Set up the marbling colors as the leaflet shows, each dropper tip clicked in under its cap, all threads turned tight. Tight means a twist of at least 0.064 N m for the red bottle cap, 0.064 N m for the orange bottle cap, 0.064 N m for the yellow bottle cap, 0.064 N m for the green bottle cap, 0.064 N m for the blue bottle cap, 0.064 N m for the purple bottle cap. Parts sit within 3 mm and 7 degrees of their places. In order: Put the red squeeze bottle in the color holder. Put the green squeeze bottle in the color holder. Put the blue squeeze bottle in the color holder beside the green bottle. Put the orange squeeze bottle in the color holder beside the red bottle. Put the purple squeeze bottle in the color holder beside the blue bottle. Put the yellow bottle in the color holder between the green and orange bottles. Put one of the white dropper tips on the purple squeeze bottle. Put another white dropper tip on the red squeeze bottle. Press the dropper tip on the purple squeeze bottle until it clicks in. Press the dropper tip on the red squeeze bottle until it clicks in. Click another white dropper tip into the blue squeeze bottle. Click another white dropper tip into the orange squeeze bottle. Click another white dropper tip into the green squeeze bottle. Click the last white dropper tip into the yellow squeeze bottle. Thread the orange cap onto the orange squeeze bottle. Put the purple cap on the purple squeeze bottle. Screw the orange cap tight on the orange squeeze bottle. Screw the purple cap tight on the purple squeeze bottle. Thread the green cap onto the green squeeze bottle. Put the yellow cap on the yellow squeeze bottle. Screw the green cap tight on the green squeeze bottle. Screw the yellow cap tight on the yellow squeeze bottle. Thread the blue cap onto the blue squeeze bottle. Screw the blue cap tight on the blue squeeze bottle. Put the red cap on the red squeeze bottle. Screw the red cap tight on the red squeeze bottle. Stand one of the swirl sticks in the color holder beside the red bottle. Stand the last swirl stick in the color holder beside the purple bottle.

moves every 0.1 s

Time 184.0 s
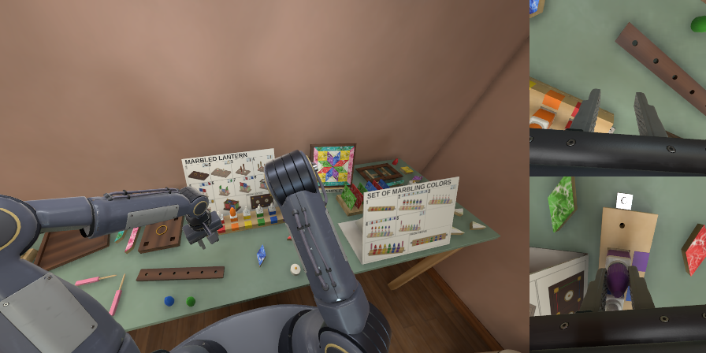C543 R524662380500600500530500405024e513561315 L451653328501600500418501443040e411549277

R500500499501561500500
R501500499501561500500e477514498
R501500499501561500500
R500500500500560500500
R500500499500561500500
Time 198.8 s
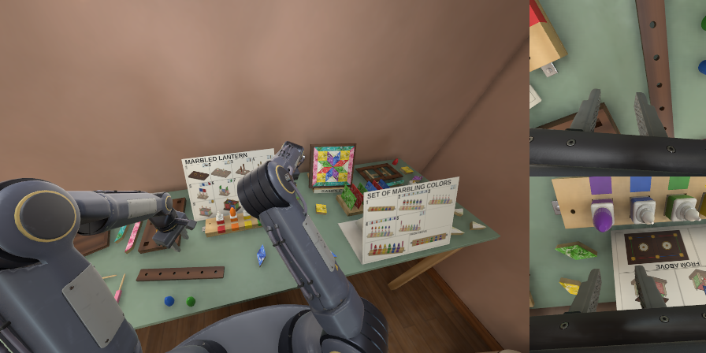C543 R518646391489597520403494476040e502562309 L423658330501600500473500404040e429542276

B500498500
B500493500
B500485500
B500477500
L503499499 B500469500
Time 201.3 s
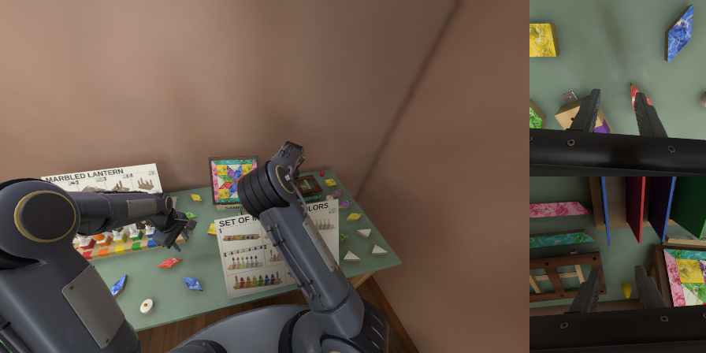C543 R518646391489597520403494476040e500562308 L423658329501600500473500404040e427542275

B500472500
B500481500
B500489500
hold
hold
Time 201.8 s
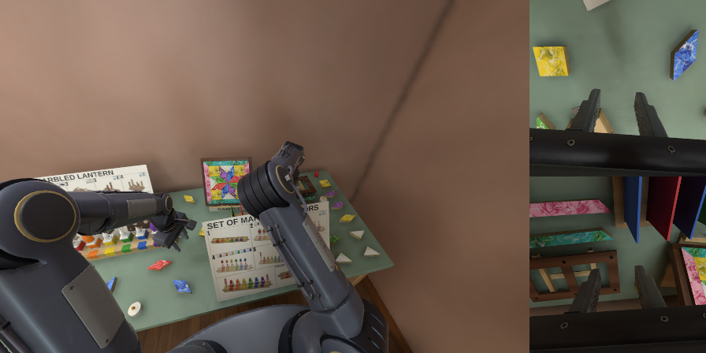C543 R518646391489597520403494476040e501562309 L423658329501600500473500404040e428542276

hold
hold
hold
R499500507502496502500 L491500493500492500500
R496501517504492503500 L479501487500483500500
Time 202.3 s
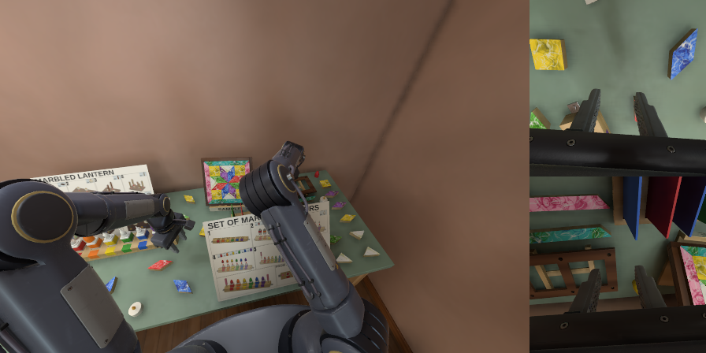C543 R518646393487597521404493472040e502562310 L420658328501600500480500402040e428542275

R492505527507489505500 L468501480500474500500
R487510534509486506500 L460502475500468500500
R485518538511484506500 L454502471500464500500
R482524538512483506500 L453502471499462500500
R482526534513483506500e516524527 L452502471499462501500e492502498
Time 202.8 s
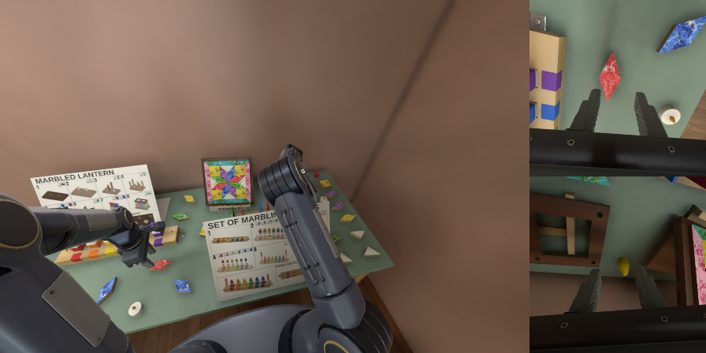C543 R510655411471590531416492446040e511569321 L398660315501600500541500409040e423541270

R484525530513484506500e516523524 L451503471499461501500e491503500
R486522524513485506500e516520520 L452503470500461500500e489505501
R488518518513487505500 L452502470500462500500
R491514513511489504500 L451502469499461501500
R494509508508493502500 L452502470499461501500
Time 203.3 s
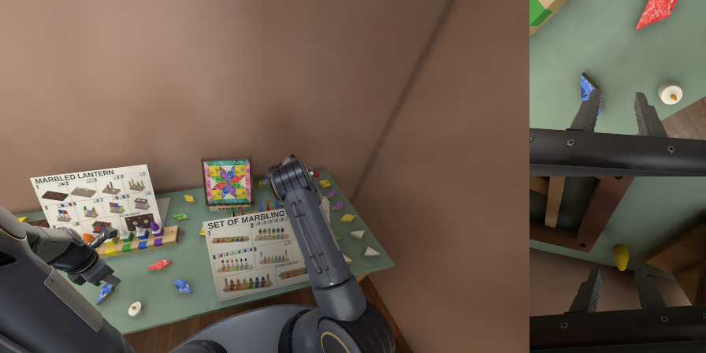C543 R504665422455580540432499427040e519578331 L372661299501600500591499457040e416544270

R498505504504497501500 L451503470500461500500
L451503470500461500500
L452502470500462500500
L453502471500462501500e479520514
L452502470499462501500
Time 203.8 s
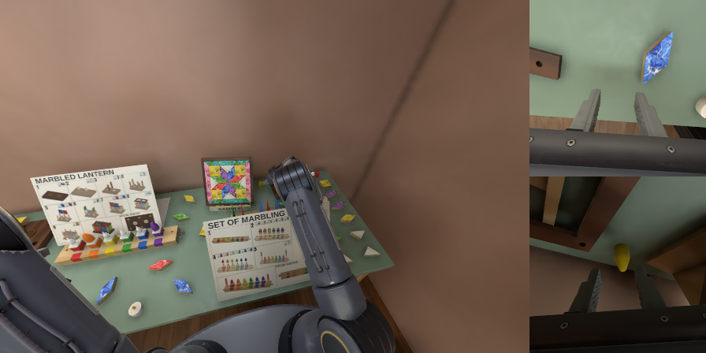C543 R503666423454579541433500426040e520579332 L346663284501600500596499527040e406552275

L453502471499462501500
L451502470500461500500
L451503469500461500500
L453503470500462501500
L454502471500462501500
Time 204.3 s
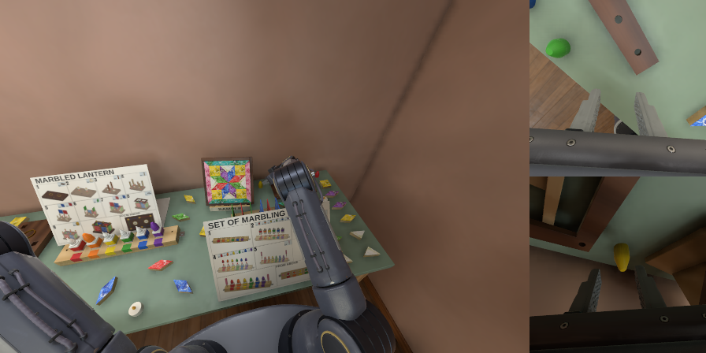C543 R503666423454579541433500426040e520579332 L320665268501600500555500584040e390567277

L456501473500465501500
L459501475500468501500
L469501480500475501500e478529491
L480501486500482501500e485522494
L490500493501491501500
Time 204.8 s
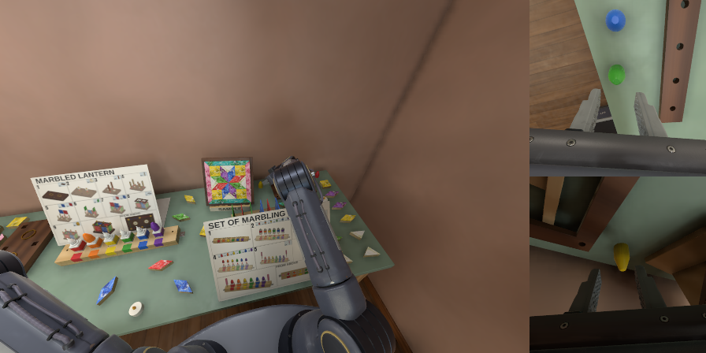C543 R503666423454579541433500426040e520580332 L303666259500600500511500599040e377583273

hold
L501498499500500500500
hold
hold
L498509500
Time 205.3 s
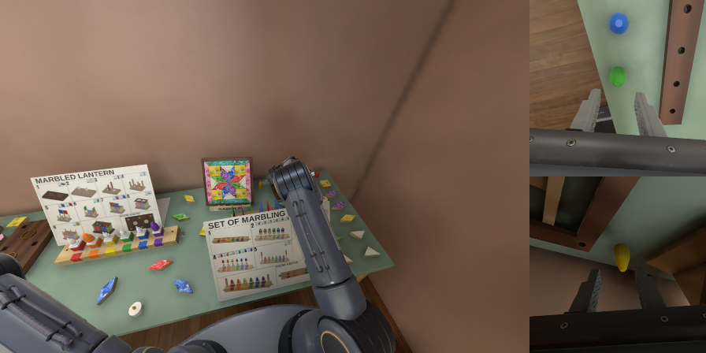C543 R503666423454579541433500426040e520580332 L303666258500600500510500599040e376584272

L495520500500500501500
L496527499
L498528499
L500525500
L501520499
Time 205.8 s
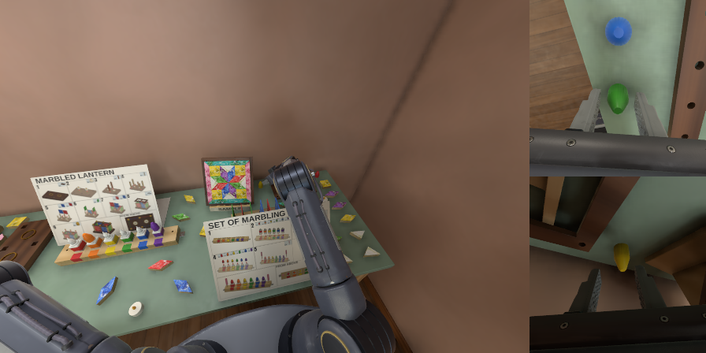C543 R503666423454579541433500426040e520580332 L301680258500600500510500599040e373592272

L501511499
hold
L501499500
L501499500500500500480
hold
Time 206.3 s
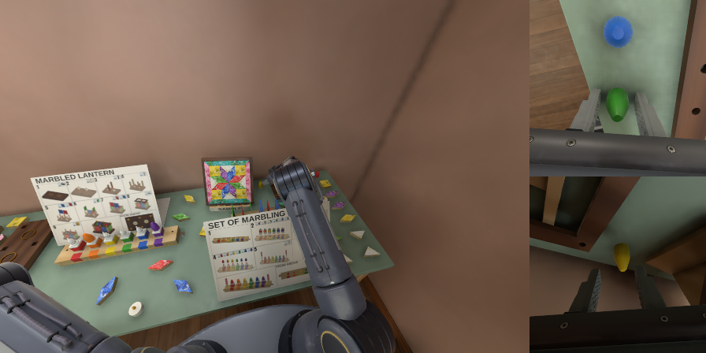C543 R503666423454579541433500426040e520580332 L301682258500600500510500599039e372594272

hold
hold
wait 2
L502498499500500500495
R500501500
R493509503
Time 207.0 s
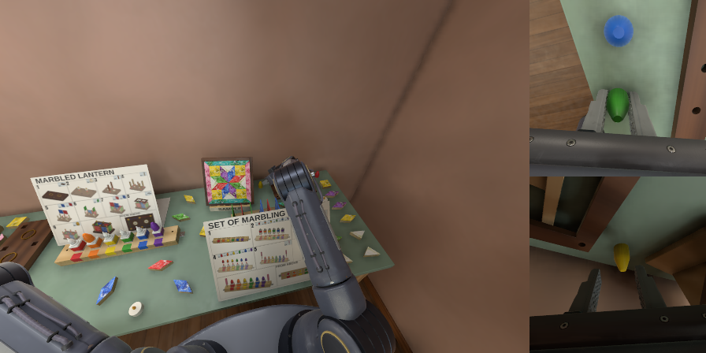C543 R503667423454579541433500426040e520580332 L301682258500600500510500599024e372594272

R486518506
R482524509
R483525511
R487523510 L501499499
R490518509
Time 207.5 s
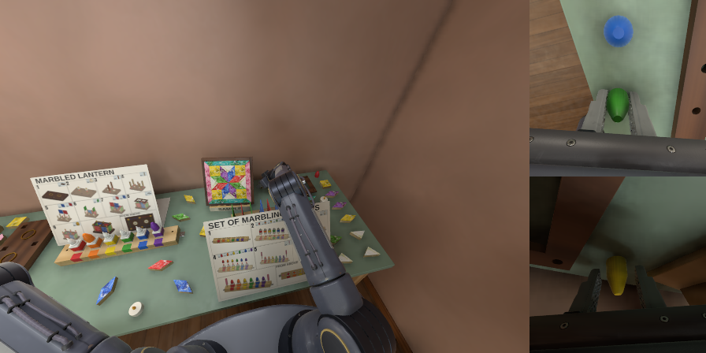C543 R494679428455579541433500426040e518592336 L301682258500600500510500599024e372594272

R494510505
hold
hold
R501499499500499500481
R501499499
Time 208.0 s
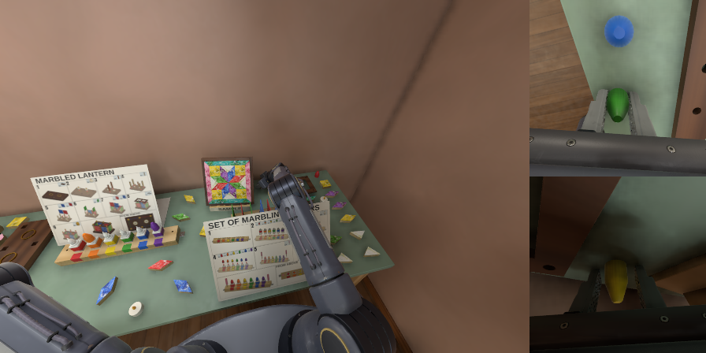C543 R493681430454579541433500426040e517596337 L301682258500600500510500599024e372594272

hold
hold
hold
hold
R501499499501500501494
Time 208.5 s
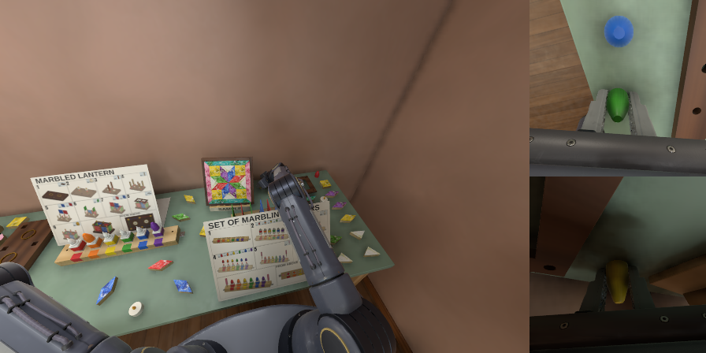C543 R493681430454579541434500425024e517596337 L301682258500600500510500599024e372594272

hold
hold
hold
R502487498 L503487501
R503474495 L506476503
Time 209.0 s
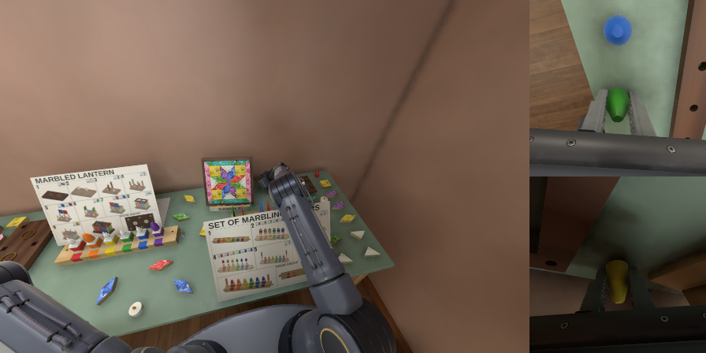C543 R493678429454578541434500425024e518594337 L302679259500600500510500599024e373593272

R507461487500499499500e495468487 L517468509
R512457477499498499500e496459482 L529468517e524466519
R515453469499497499500e500452477 L539469524e533462523
R516453464499496499500e504452473 L544473527e537462522
R513451460499493499500 L548481531e539465520
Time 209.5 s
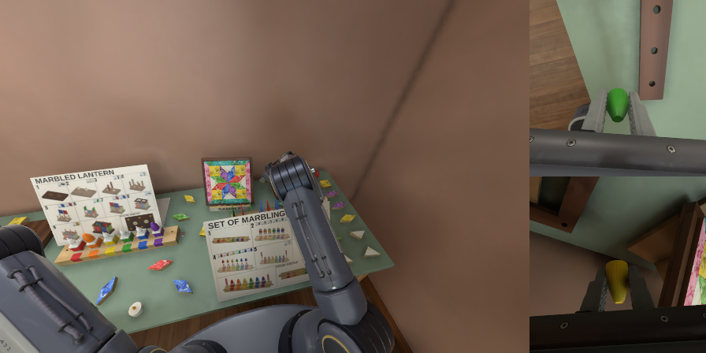C543 R498657417453579539436501423024e518572326 L316666268499600500510500599024e387574280

R510452458498491498500 L550490532e538471518
R506453457498489498500 L546503531e532481517
R504454457498487498500 L539511527e525490515
R502452455498486498500 L531513522e518495513
R502454455498486498500 L521509514e511498509
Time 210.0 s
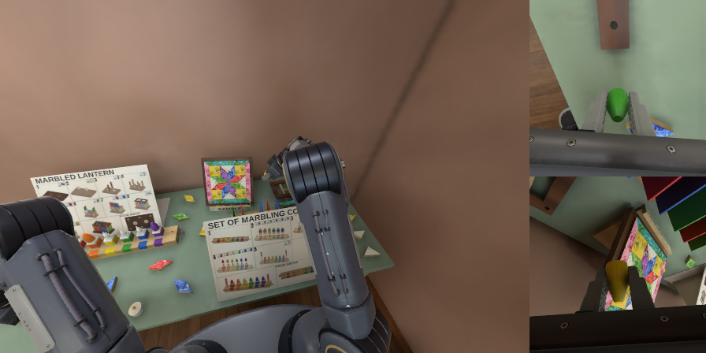C543 R501630393449582526455501411024e522551309 L338668284500600499510501599024e402564288

R501453455499486499500 L511504507e506500505
R502455456499487499500 L504501502
R503456459499489499500
R504460463499491500500
R504469471499493500500
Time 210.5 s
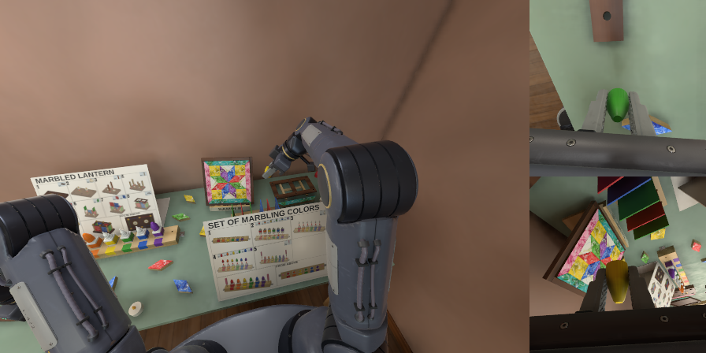C543 R502608373445582515473500404024e532538290 L340668285500600500510500599024e404564290

R504478480499495500500
R502489490
R502496496
hold
hold
hold
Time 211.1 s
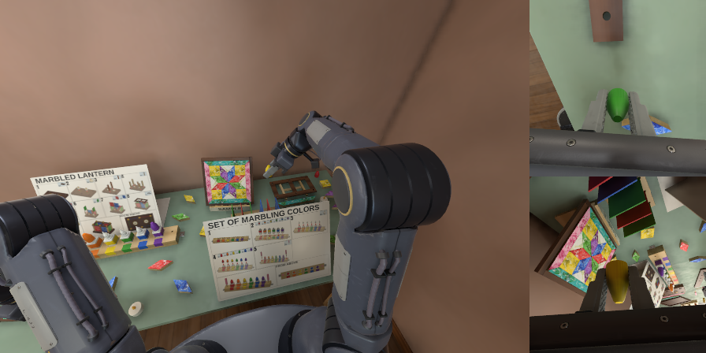C543 R502604369445582513477499403024e535536285 L340668285500600500510500599024e403564290

B500505500
B500514500
B500525500
B500535500
B500544501
